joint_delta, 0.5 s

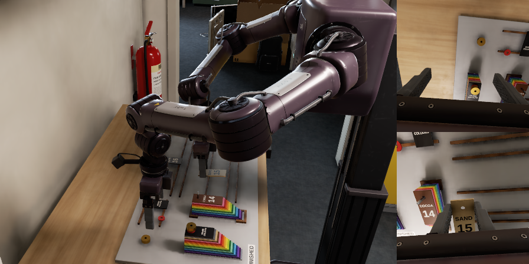R joints 62 22 -96 91 -71 -20 154, 376 -30 858, -8 8 -99, 1 -100 -8, 39. L joints 76 53 -96 95 -74 -10 133, 467 267 934, 0 0 -100, 2 -100 0, 110. Torso joints 850. Base. Camera 262 1047 1632, 11 -86 -50, -99 -14 3

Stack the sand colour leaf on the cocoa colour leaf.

R504352498367500529518494 L500499500500500499502500 B500500500
